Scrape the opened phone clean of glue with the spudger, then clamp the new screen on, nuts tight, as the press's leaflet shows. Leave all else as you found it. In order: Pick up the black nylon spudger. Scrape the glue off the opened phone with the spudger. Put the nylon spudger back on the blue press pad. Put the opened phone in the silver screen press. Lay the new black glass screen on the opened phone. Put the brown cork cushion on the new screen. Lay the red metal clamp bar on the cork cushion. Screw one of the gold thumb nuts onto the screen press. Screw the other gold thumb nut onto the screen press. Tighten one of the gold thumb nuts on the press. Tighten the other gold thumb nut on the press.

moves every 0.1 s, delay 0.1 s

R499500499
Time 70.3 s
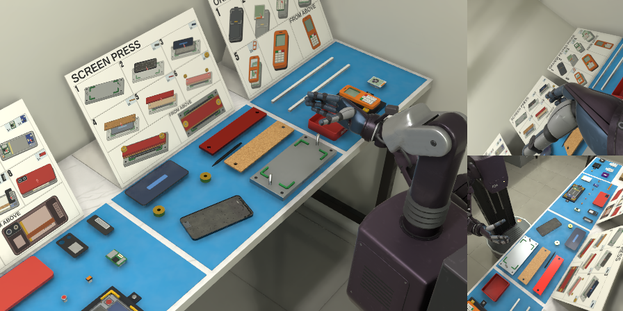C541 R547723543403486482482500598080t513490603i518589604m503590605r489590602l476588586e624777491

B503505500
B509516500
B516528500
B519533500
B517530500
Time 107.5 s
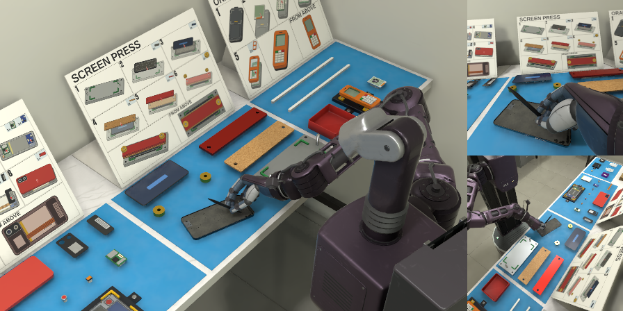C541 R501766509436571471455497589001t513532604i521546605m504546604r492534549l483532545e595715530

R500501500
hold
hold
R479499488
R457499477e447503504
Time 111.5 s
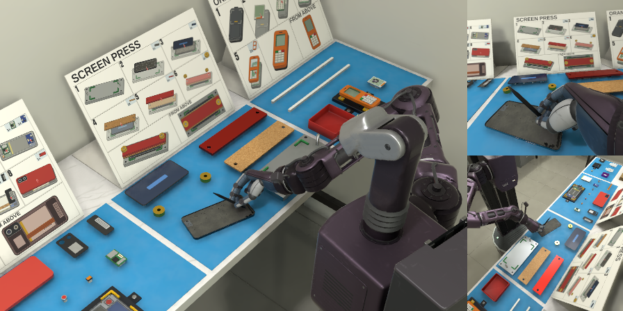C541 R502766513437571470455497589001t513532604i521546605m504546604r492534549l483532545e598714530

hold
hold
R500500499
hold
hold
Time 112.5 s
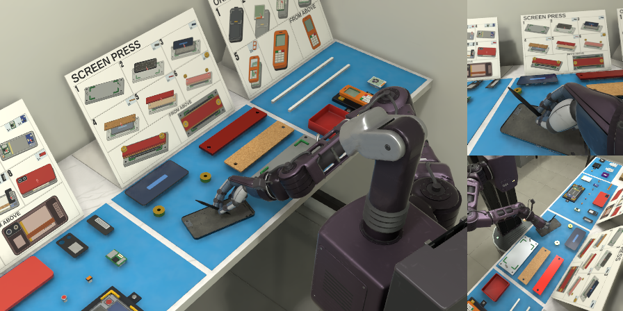C541 R489766506437572470454497589001t513532604i521546605m504546604r492534549l483532545e582715530

R447500471e441505485
R466500481
R490500494500500500500
R516500509
R532500517
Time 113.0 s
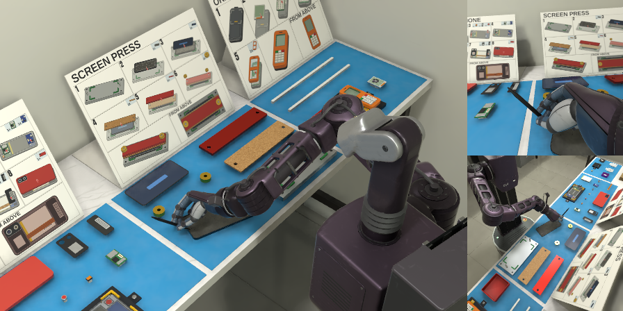C541 R469766496437571470454497589001t513532604i521546605m504546604r492534549l483532545e560717525

R540501521e545496512
R541501521
R541500521
R541500522e552496504
R541500522e550494500
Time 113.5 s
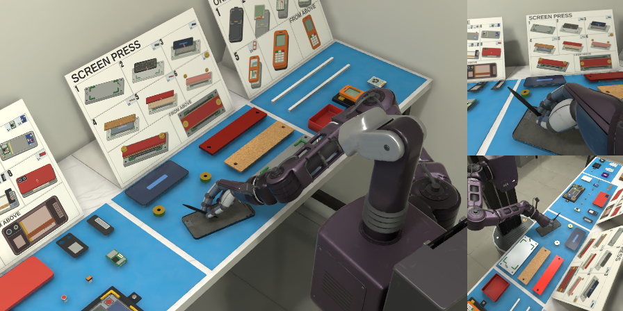C541 R487766505436571470454497589001t513532604i521546605m504546604r492534549l483532545e581716530

R538501520
R525500512
R507500503
R479500490
R457499479e449503503
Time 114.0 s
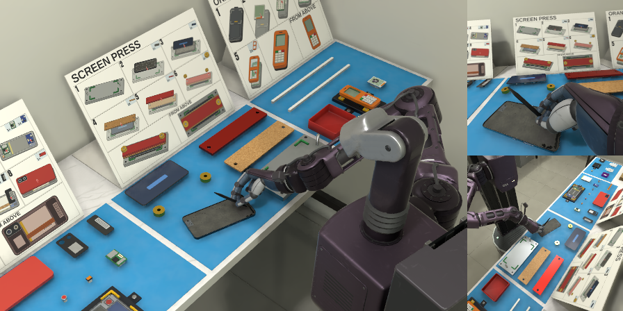C541 R502766513436571470454497589001t513532604i521546605m504546604r492534549l483532545e599714530

R446499472e435502500
R444499470e435504495
R444501470e435505489
R447500472e441506485
R466500481e463502489
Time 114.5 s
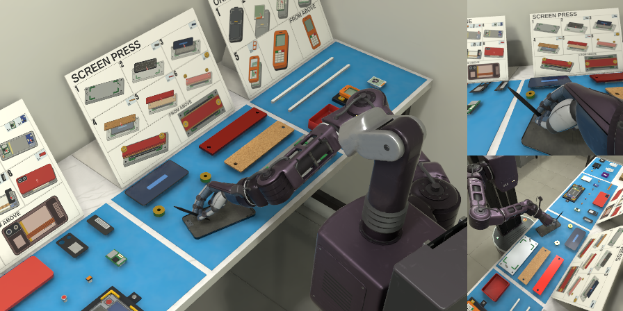C541 R478766501437571470454497589001t513532604i521546605m504546604r492534549l483532545e570716528

R490500494e489501496
R516500508e518501506
R532500517e534499510
R540501521e546499512
R541500521e547497509
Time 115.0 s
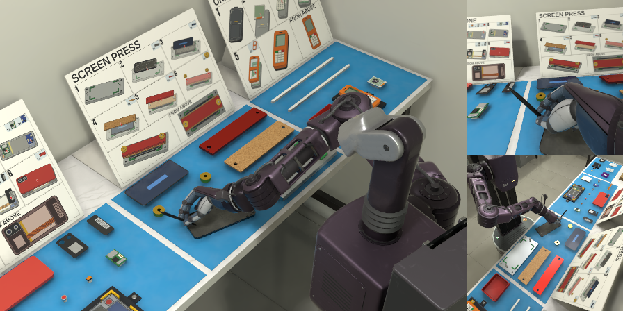C541 R475766500437571470454497589001t513532604i521546605m504546604r492534549l483532545e567716528

R541500521e550495507
R541500522e549495503
R540500522e550496500
R538500520e547496497
R525499513e533497497
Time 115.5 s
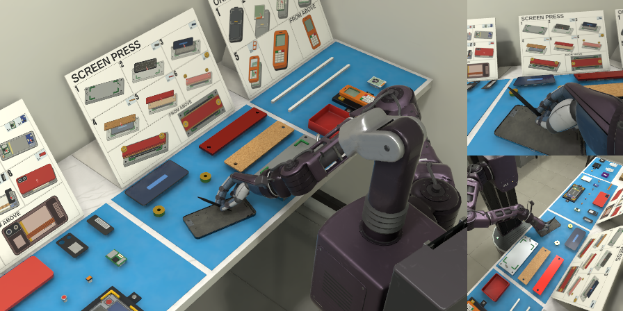C541 R495766511437571470454497589001t513532604i521546605m504546604r492534549l483532545e591714530

hold
hold
hold
hold
hold
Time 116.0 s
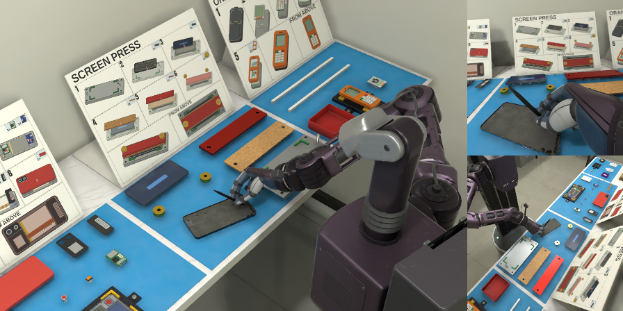C541 R501766515437571470454497589001t513532604i521546605m504546604r492534549l483532545e599714530

R479500488501499500500
R458500477e449505503
R445500470501499500500e434505500
R444500470e435504495
R445500471e438506490
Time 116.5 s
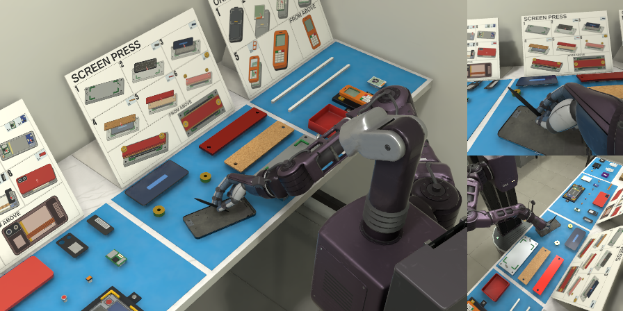C541 R488766508437572470453496588001t513532604i521546605m504546604r492534549l483532545e583715530

R448500472e441506485
R466500481e463504489
R490500494e491503497
R516500508e516500505
R532500517e534497510
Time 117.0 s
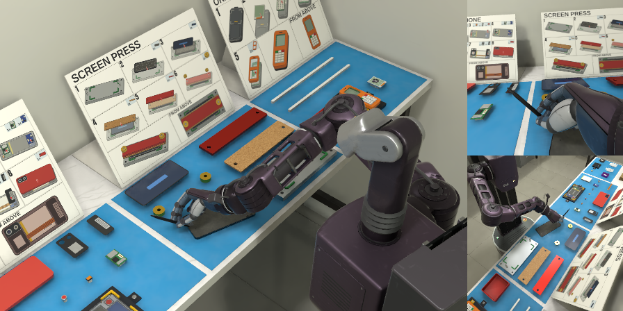C541 R469766498437572470453496588001t513532604i521547605m504546604r492534549l483532545e561717526

R540500521e545498511
R541500522e548497509
R541501522e550498506
R541500522e551496503
R541501521e551496500
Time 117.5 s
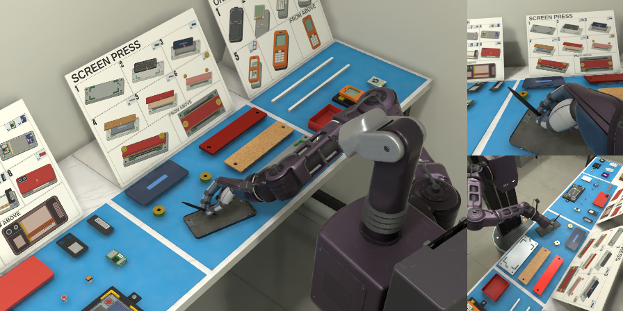C541 R487766508437571470453495588001t513532604i521547605m504546604r492534549l483532545e581715530

R538501520e547496497
R525500513e532496497
R507500503e509498499
R480500489e478501503
R458499478e450504503
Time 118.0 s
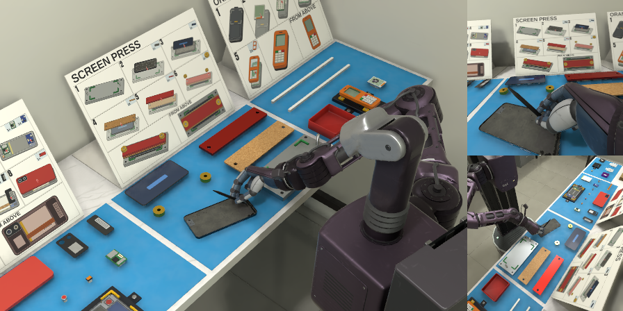C541 R501766515437571470453495588001t513532604i521547605m504546604r492534549l483532545e599714530

R445499472e438505501
R444499471e435505495
R444500470e436504490
R447501471e441505486
R466500481
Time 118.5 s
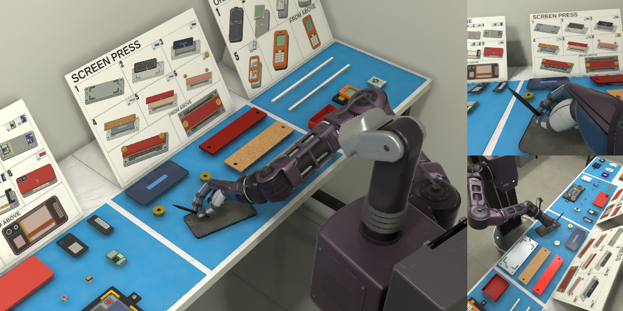C541 R477766503437572470453496588001t513532604i521547605m504546604r492534549l483532545e570715529

R490500494
R516499508
R532500516e534498510
R540501521e545498511
R541500522e548496509
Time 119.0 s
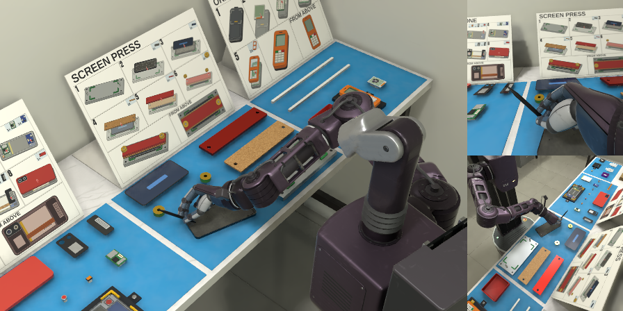C541 R474766502437572470453496588001t513532604i521547605m504546604r492534549l483532545e567716528

R541500522e550497506
R541500522e551497503
R541501522e551495500
R537501519e546497497
R524500512e530497497
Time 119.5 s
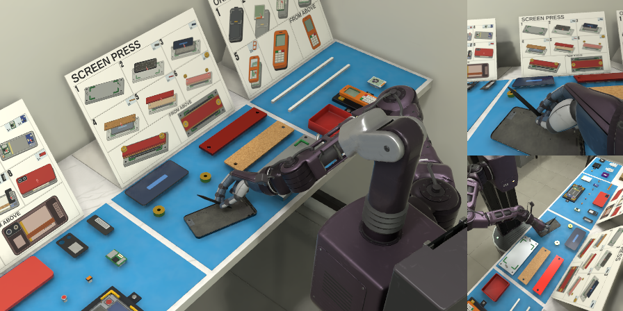C541 R495766513437571470453495588001t513532604i521547605m504546604r492534549l483532545e592714530

R510500504e512499498
Re503498500
hold
hold
hold
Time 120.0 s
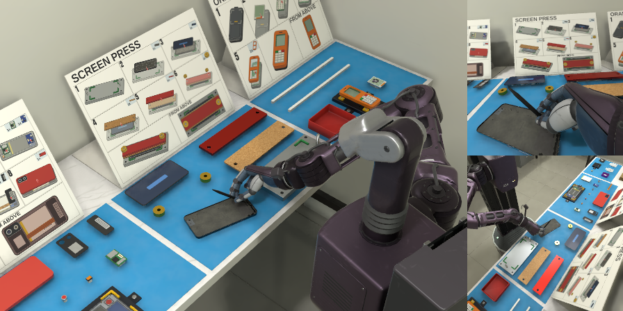C541 R501766516437572470453495588001t513532604i521547605m504546604r492534549l483532545e599713530

hold
R478500489500501500500
R457500479499501500500e450503504
R444500472e435503501
R444499471e437503496
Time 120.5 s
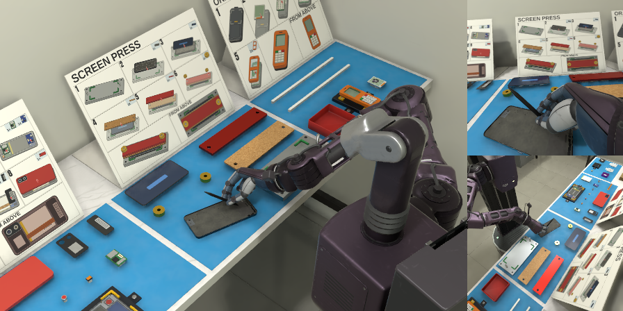C541 R494766513437571470454496589001t513532604i521547605m504546604r492534549l483532545e590714531

R446500470e438507490
R449500472e442507486
R466501481e462504489
R490500494
R516499508
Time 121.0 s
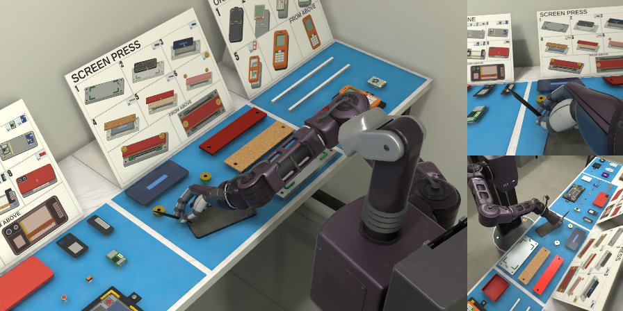C541 R469767500437572470454497589001t513532604i521547605m504546604r492534549l483532545e562716526

R532500517
R540500521e544498510
R541500522e547495508
R540500521e547495505
R540500521e548497502
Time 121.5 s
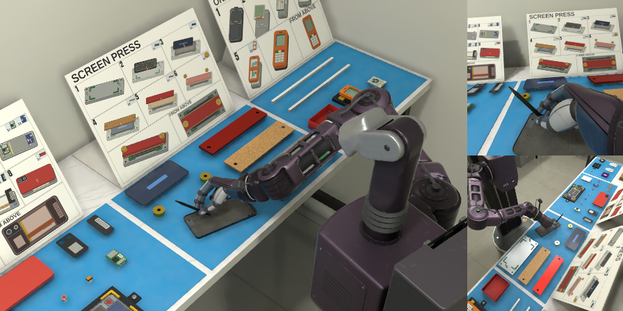C541 R483766508437571470454496589001t513532604i521547605m504546604r492534549l483532545e578715530

R540500521e548496499
R538500520e547495497
R524499513
R506500503
R479499489
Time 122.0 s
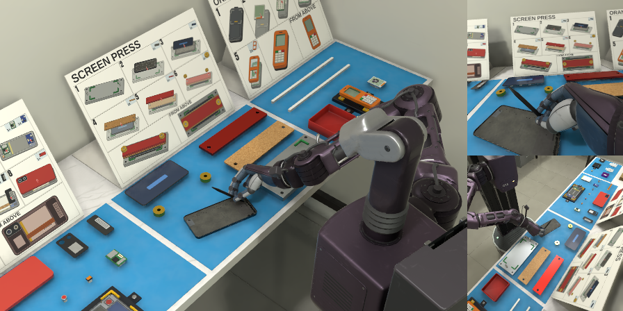C541 R501766518436571470454496589001t513532604i521547605m504546604r492534549l483532545e599713530

R458499478e453504504
R446499472e438505501
R444500470e435505496
R444501470e436504491
R447501471e440506486
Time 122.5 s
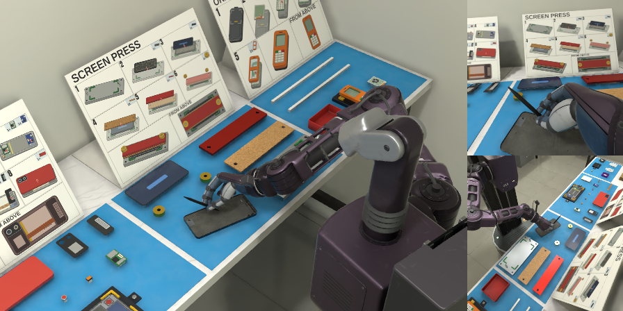C541 R483766509437571470454497589001t513532604i521547605m504546604r492534549l483532545e578715530

R466500481e464505490
R490500493e490502497
R516500508e516499505
R532500517e533497509
R541500522e545498510
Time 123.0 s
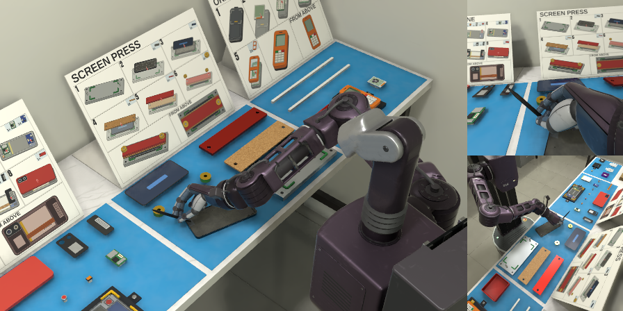C541 R471766502437571470454496589001t513532604i521547605m504546604r492534549l483532545e564716527

R542500522e548498508
R542501522e549498505
R541500522e549497502
R542500522e550495499
R539500520500500500500e545495497
